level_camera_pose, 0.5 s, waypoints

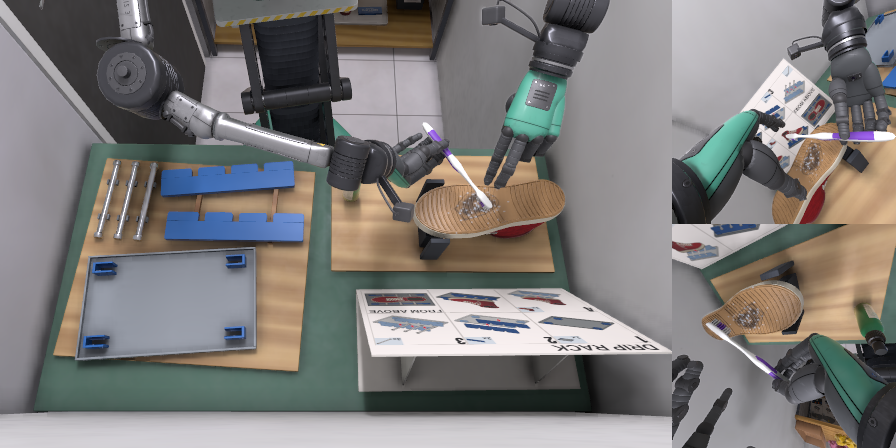R 198 693 408, 82 6 57, -2 100 -7, 6, tips 16 33 125, 23 54 126, 4 54 125, -12 52 122, -28 50 109. L 283 642 373, -1 99 -16, 36 16 92, 96, tips 15 10 124, 23 -103 125, 6 -104 126, -10 -40 66, -22 -39 59. Base. Camera 911, 2 93 36, 100 -3 0
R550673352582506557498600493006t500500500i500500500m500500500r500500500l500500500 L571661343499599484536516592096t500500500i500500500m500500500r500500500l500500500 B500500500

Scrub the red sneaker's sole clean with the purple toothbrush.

R567675359596501529496599510000t500523492i497485494m500496498r500497499l500501500 L592679342494598482498518598096i500499500l501499499
